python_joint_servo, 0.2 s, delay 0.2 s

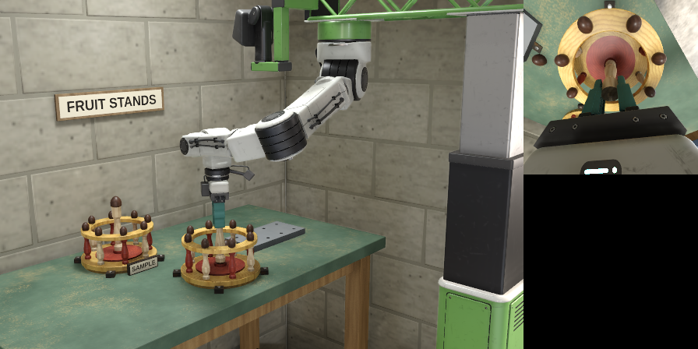R joints -109 75 107 116 -69 -82 -66, 562 258 156, 0 0 -100, -82 58 0, 26. Torso joints 592. Base. Camera -600 1311 625, 67 -71 -21, -73 -68 -1
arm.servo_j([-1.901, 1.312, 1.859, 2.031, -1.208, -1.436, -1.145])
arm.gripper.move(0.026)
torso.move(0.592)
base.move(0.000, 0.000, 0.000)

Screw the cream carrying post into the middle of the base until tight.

arm.servo_j([-1.860, 1.423, 1.937, 2.032, -1.267, -1.315, -0.315])
arm.gripper.move(0.000)
torso.move(0.591)
